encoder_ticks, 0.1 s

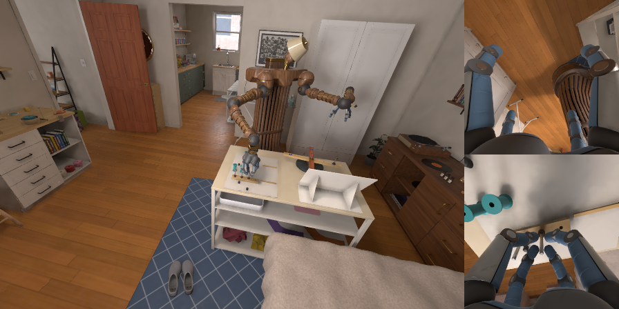R joints 67 87 -111 74 93 -70 10, 656 -634 889, 0 0 -100, 100 -6 0, 24, tips 0 -22 179, 22 0 179, 0 22 179, -22 0 179. L joints 6 87 85 126 -91 -95 30, 251 663 1080, 0 0 -100, 95 -31 0, 195, tips 0 110 179, 110 0 179, 0 -110 179, -110 0 179. Torso joints 359. Base. Camera 1700 -1247 1790, -78 34 -53, 37 93 6
2812,3039,789,2888,3108,1247,2160,24,0,-22,179,22,0,179,0,22,179,-22,0,179,2118,3033,3021,3481,1018,968,2390,195,0,110,179,110,0,179,0,-110,179,-110,0,179,359,0,0,2048

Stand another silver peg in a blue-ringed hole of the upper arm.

2812,3040,789,2888,3108,1247,2160,18,0,-18,179,18,0,179,0,18,179,-18,0,179,2118,3033,3021,3481,1017,968,2390,195,0,110,179,110,0,179,0,-110,179,-110,0,179,359,0,0,2048
